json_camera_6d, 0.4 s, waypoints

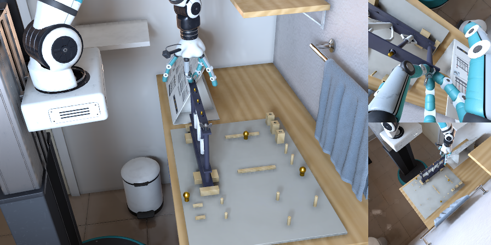R 26 -160 1392, 6 83 55, 28 -55 79, 10, tips 0 -13 146, 89 -29 145, 8 10 145, -7 11 145, -89 -29 145. Camera 1635, -6 -83 -55
{"arm": {"position": [0.026, -0.160, 1.392], "rotation": [-0.959, -0.108, 0.263, 0.278, -0.546, 0.791], "gripper": 0.010, "thumb": [0.000, -0.013, 0.146], "index": [0.089, -0.029, 0.145], "middle": [0.008, 0.010, 0.145], "ring": [-0.007, 0.011, 0.145], "little": [-0.089, -0.029, 0.145]}}

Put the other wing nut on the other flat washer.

{"arm": {"position": [0.026, -0.160, 1.392], "rotation": [-0.446, -0.479, 0.756, 0.894, -0.291, 0.342], "gripper": 0.000, "thumb": [0.000, -0.005, 0.141], "index": [0.089, -0.029, 0.145], "middle": [-0.001, 0.004, 0.139], "ring": [-0.001, 0.002, 0.139], "little": [-0.089, -0.029, 0.145]}}
